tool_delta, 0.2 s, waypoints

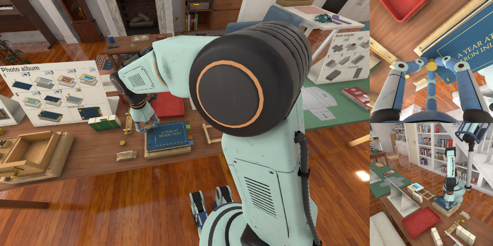R -170 490 326, 1 100 0, 53 0 -85, 19, tips 0 -17 147, 16 9 146, -16 10 146. Base. Head -10 55. Camera 1421, 0 82 57, 100 0 0

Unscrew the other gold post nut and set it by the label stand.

R499500490500500500485t500508497i491495496m509495496 B500500500
